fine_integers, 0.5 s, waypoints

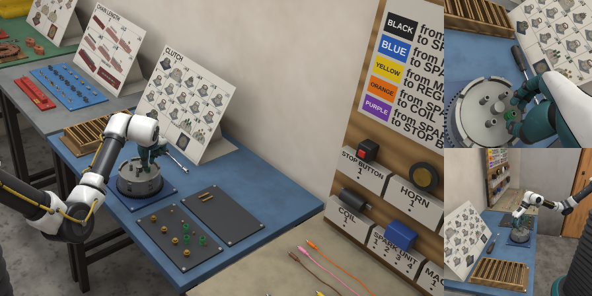R 549 -345 961, 1 3 -100, 98 18 2, 22, tips 15 28 124, 24 65 126, 7 66 125, -10 41 62, -22 40 56. Base. Camera -544 -845 1852, 80 20 -57, 28 -96 7
54868,-34508,96098,-20029,-24120,-461,2246,1489,2810,12416,2363,6508,12551,655,6603,12545,-965,4092,6248,-2193,3980,5638,0,0,0

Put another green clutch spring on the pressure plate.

48186,-41168,96961,-21200,-23132,-271,2805,1486,2513,12417,2366,6794,12551,655,6791,12544,-965,4094,6536,-2187,3971,5874,-2,-5,0
